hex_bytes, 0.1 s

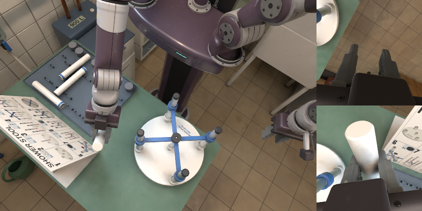R -114 673 191, -14 88 -45, -99 -11 10, 29. L 443 634 199, 0 100 0, 97 0 -25, 36. Base. Camera 968, 9 90 42, 99 -10 0

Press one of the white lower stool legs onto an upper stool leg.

8D472F7A88418D27B8FFF8008008008008008009CC800800800
